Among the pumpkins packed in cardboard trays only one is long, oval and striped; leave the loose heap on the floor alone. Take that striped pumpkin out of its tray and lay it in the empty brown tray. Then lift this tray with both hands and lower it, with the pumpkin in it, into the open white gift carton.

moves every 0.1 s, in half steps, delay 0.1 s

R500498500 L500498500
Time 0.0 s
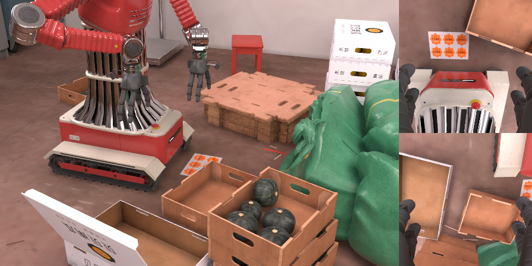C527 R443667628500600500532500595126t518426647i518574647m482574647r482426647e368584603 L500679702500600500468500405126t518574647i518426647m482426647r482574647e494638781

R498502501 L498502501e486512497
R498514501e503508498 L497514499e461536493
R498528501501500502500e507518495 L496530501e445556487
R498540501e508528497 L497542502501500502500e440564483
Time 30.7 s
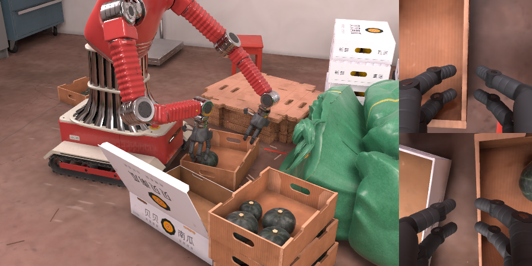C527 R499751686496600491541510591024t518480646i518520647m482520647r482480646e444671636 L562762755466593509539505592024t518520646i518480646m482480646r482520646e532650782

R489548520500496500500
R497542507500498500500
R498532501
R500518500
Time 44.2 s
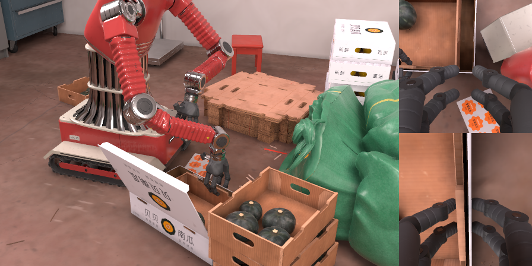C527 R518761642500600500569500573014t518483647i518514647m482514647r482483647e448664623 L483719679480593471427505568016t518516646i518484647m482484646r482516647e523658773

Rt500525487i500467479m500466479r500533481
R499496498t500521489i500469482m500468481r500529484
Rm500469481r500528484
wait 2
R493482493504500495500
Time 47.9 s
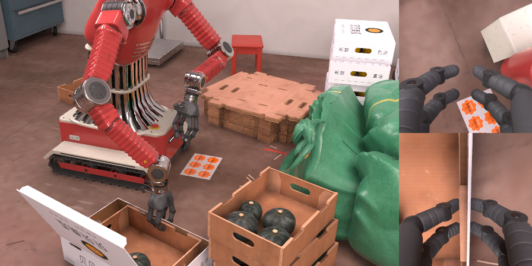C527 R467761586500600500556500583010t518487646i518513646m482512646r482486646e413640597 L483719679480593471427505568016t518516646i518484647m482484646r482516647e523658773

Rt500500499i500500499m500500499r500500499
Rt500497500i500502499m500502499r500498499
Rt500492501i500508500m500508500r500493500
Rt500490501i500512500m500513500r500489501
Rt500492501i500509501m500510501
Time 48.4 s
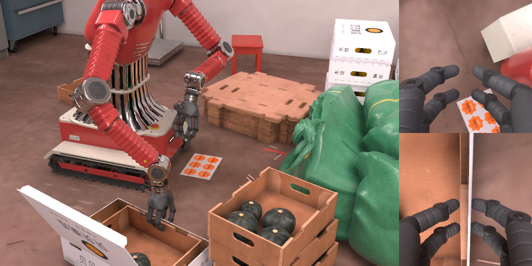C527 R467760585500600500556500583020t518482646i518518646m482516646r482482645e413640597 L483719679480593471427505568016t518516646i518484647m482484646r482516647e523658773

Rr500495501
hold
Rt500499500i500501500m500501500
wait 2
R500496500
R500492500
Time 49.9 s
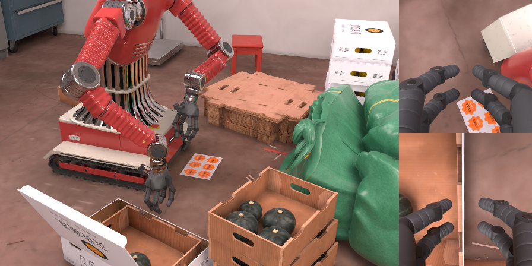C527 R465738591500600499556500583034t518475646i518525646m482525646r482475646e405619588 L483719679480593471427505568016t518516646i518484647m482484646r482516647e523658773

R487422545
R490434541
R491448533
R493464522
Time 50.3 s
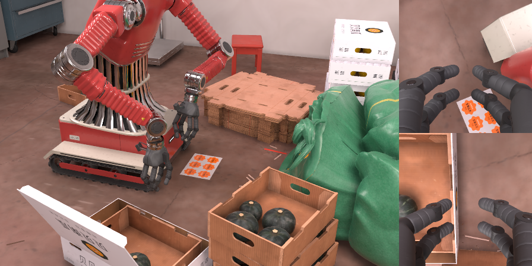C527 R463722601500600499556500583034t518475646i518525646m482525646r482475646e404607585 L483719679480593471427505568016t518516646i518484647m482484646r482516647e523658773

R497480509
hold
hold
R500498500
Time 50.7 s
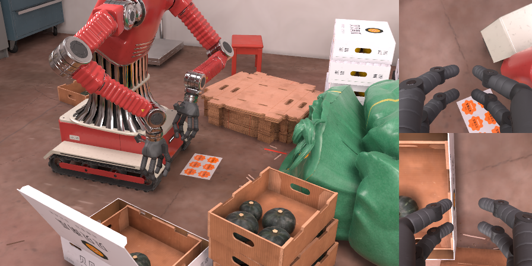C527 R462719602500600500556500583034t518475646i518525646m482525646r482475646e403605585 L483719679480593471427505568016t518516646i518484647m482484646r482516647e523658773

hold
hold
hold
hold
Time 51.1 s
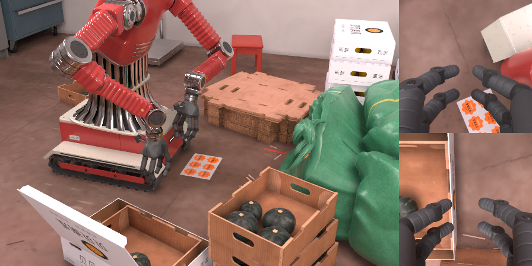C527 R462719602500600500556500583034t518475646i518525646m482525646r482475646e403605585 L483719679480593471427505568016t518516646i518484647m482484646r482516647e523658773

hold
hold
hold
hold
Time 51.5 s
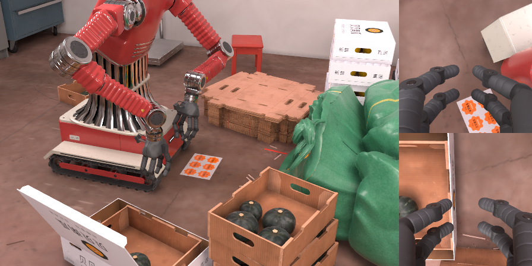C527 R462719602500600500556500583034t518475646i518525646m482525646r482475646e403605585 L483719679480593471427505568016t518516646i518484647m482484646r482516647e523658773

done
